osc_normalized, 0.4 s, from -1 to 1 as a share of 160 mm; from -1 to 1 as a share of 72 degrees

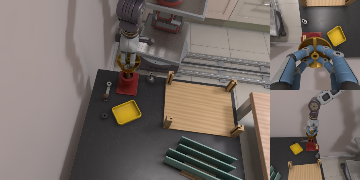R 830 -62 208, 1 0 -100, 99 17 1, 5, tips 18 -10 146, 18 11 146, -18 11 147, -18 -10 147. Base. Camera 1398 95 929, -52 -11 -85, -29 96 6

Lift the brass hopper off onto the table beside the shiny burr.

[0.049, 0.292, 0.094, 0.006, 0.006, 0.027, 1.00, 0.000, 0.000, 0.000, 0.000, 0.000, 0.000, 0.000, 0.000, 0.000, 0.000, 0.000, 0.000, 0.000, 0.000, 0.000]
